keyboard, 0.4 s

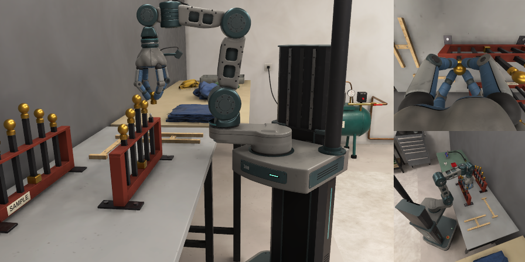R -156 195 1247, 1 100 0, -80 1 -60, 22, tips 0 -19 156, 20 0 157, 0 22 157, -21 0 157. Base. Camera 452, -1 26 97, 100 3 0

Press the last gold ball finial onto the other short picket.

> a12 f20 w3 x15
